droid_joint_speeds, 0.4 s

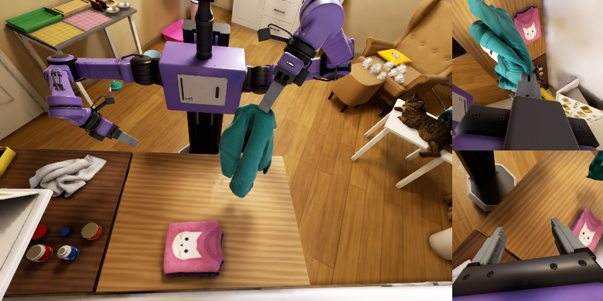R joints 102 87 94 121 -15 -109 108, 367 -257 262, -14 54 -83, 59 72 37, 81. L joints 149 52 81 95 -15 -111 150, 436 178 536, 38 -37 -85, 78 -36 51, 2. Torso joints 668. Base. Camera 817 48 883, -56 8 -82, -1 100 10

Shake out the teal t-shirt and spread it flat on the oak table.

[-0.04, -0.06, -0.08, 0.07, -0.05, 0.65, 0.11, 0.20, 0.00, -0.03, -0.06, -0.09, 0.02, 0.01, 0.10, 0.99, 0.000, 0.000, 0.000, 0.000]
